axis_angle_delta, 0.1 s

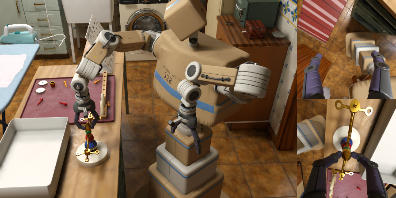R 495 -148 983, 0 0 -100, 91 -42 0, 20, tips 0 -18 146, 0 18 146. L 261 229 1040, 0 0 -100, 0 -100 0, 126, tips 0 75 146, 0 -74 147. Base. Camera 924 870 1894, -49 -65 -58, -79 61 -1

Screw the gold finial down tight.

right position: 0.0 0.0 0.1; rotation: -0.04 0.00 -1.00 3.0; gripper: 2.1; thumb: 0.0 -0.2 0.0; index: 0.0 0.2 0.0
left position: 0.0 0.0 0.0
base: 0.0 0.0 0.0
